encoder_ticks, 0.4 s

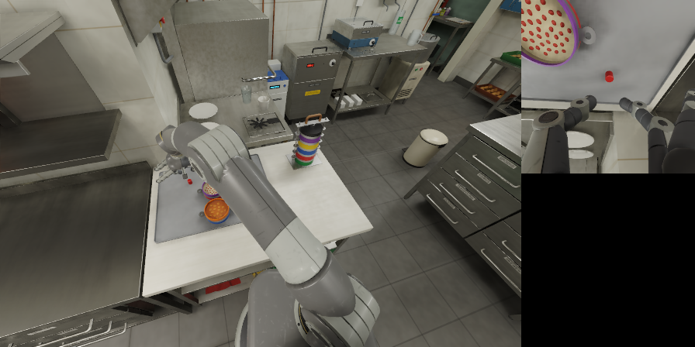R joints -45 54 -4 69 -14 44 -75, 647 512 962, 30 16 -94, -32 94 6, 39, tips 0 -32 175, 30 124 157, 0 30 178, -30 125 157. Torso joints 825. Base. Camera 16 157 1689, 64 -1 -77, -1 -100 0
1535,2666,2002,2833,1886,2547,1200,39,0,-32,175,30,124,157,0,30,178,-30,125,157,825,0,0,2048

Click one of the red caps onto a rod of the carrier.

1534,2693,2012,2828,1883,2511,1195,39,0,-32,175,30,125,157,0,29,178,-30,124,158,825,0,0,2048
